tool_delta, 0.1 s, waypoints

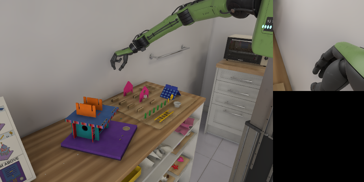R -104 343 1149, -27 96 -6, -95 -27 -12, 18, tips 15 31 124, 24 63 125, 7 63 125, -10 40 66. Base. Camera 1439, 1 39 92, 100 -3 0

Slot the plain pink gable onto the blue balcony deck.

R503502501500500499500t500500500m500500500r500500499 B500500486
